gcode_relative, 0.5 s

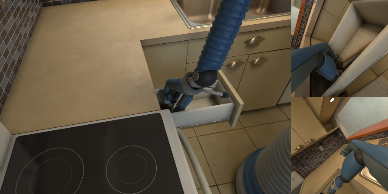R 730 -141 1151, 28 88 -38, 96 -24 15, 154, tips 26 -17 196, 37 167 199, 7 168 200, -22 168 194. L 678 329 762, 21 40 -89, -67 73 17, 3, tips 26 -54 198, 29 -97 200, 11 -70 119, -18 -65 106. Camera 360 912 1535, 44 -55 -71, -82 -57 -5

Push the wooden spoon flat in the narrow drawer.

T2 G91 G1 X1.4 Y1.0 Z-1.0 A0.0 B0.0 C0.0 S3.0
